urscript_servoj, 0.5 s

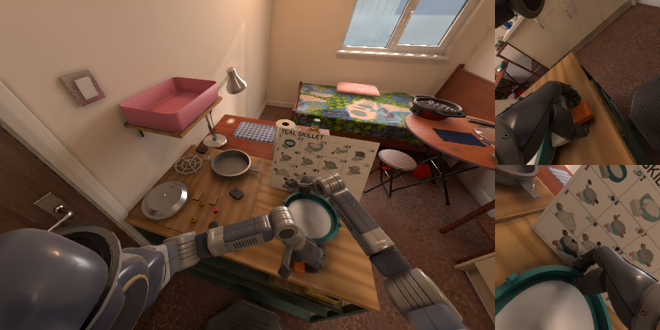R joints 23 48 -63 70 27 -60 25, 619 -89 54, 0 0 -100, 97 23 0, 1, tips 14 44 122, 26 59 127, 5 61 127, -10 43 56, -22 42 51. L joints 11 30 -70 94 42 -75 -26, 329 -97 37, 0 10 -100, -2 99 10, 53, tips 15 -13 125, 23 -82 126, 6 -79 126, -10 -40 66, -21 -39 60. Torso joints 610. Base. Camera 112 23 675, 69 21 -69, 30 -96 0
servoj([0.3954, 0.8328, -1.1047, 1.2245, 0.4638, -1.0550, 0.4314]) # right
rq_move(251) # right
set_thumb([0.014, 0.044, 0.122]) # right
set_index([0.026, 0.059, 0.127]) # right
set_middle([0.005, 0.061, 0.127]) # right
set_ring([-0.010, 0.043, 0.056]) # right
set_little([-0.022, 0.042, 0.051]) # right
servoj([0.1973, 0.5248, -1.2154, 1.6435, 0.7416, -1.3150, -0.4543]) # left
rq_move(115) # left
set_thumb([0.015, -0.013, 0.125]) # left
set_index([0.023, -0.082, 0.126]) # left
set_middle([0.006, -0.079, 0.126]) # left
set_ring([-0.010, -0.040, 0.066]) # left
set_little([-0.021, -0.039, 0.060]) # left
set_torso([0.610])
set_base([0.000, 0.000, 0.0000])

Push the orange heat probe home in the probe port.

servoj([0.3940, 0.8342, -1.1044, 1.2166, 0.4690, -1.0532, 0.4258]) # right
rq_move(255) # right
set_thumb([0.017, 0.079, 0.100]) # right
set_index([0.021, 0.040, 0.120]) # right
set_middle([0.005, 0.042, 0.117]) # right
set_ring([-0.010, 0.044, 0.056]) # right
servoj([0.1948, 0.5101, -1.2247, 1.6167, 0.7242, -1.2917, -0.4653]) # left
rq_move(159) # left
set_thumb([0.015, -0.020, 0.125]) # left
set_index([0.023, -0.071, 0.126]) # left
set_middle([0.006, -0.069, 0.126]) # left
